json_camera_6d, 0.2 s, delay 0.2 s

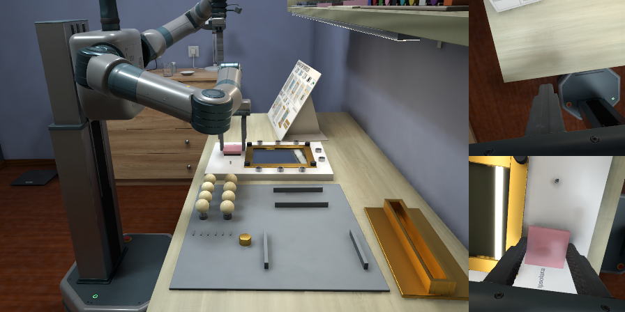R -5 -33 1383, 3 93 36, -100 0 8, 65. L -59 -430 1711, 3 93 35, -5 36 -93, 0. Base. Camera 512, -3 -93 -36
{"right": {"position": [-0.005, -0.033, 1.383], "rotation": [-0.076, 0.360, -0.930, -0.997, 0.005, 0.083], "gripper": 0.065}, "left": {"position": [-0.059, -0.430, 1.711], "rotation": [0.998, -0.014, -0.057, -0.048, 0.356, -0.933], "gripper": 0.000}, "base": [0.000, 0.000, 0.000]}

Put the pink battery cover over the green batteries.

{"right": {"position": [-0.005, -0.018, 1.388], "rotation": [-0.076, 0.359, -0.930, -0.997, 0.001, 0.082], "gripper": 0.055}, "left": {"position": [-0.059, -0.430, 1.711], "rotation": [0.998, -0.013, -0.056, -0.048, 0.357, -0.933], "gripper": 0.000}, "base": [0.000, 0.000, 0.000]}
